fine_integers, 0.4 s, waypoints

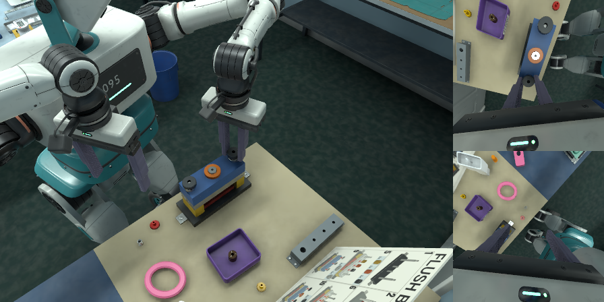R 276 -134 207, 0 0 -100, -97 -25 0, 100. L 401 96 132, 0 0 -100, -99 -12 0, 31. Base. Camera 677 -333 745, -37 53 -77, 84 55 -2
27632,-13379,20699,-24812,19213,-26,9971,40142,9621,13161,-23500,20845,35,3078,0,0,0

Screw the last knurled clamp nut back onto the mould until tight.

27617,-13387,20645,-24816,19217,-24,9971,40096,9538,13152,-11108,29371,27,2193,-15,-1,1
